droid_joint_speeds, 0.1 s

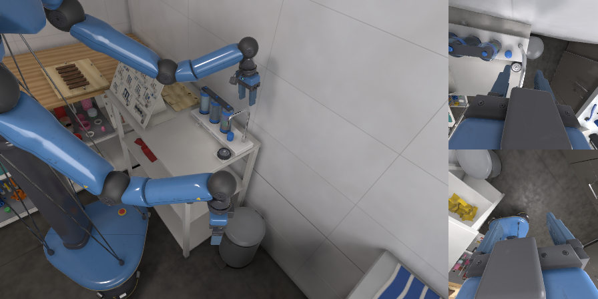R joints 9 30 85 0 -115 -9, 592 -300 157, 0 0 -100, 0 -100 0, 94. L joints 0 53 66 0 -110 37, 723 213 291, 15 0 -99, 59 -80 10, 52. Torso joints 731. Base. Camera 523 -698 931, 10 69 -72, 99 -4 11

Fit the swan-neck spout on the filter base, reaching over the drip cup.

[0.00, 0.00, 0.01, 0.00, 0.00, 0.00, 0.00, 0.00, -0.71, 1.42, -0.04, -0.07, -0.02, 0.26, 0.000, 0.000, 0.000, 0.00]
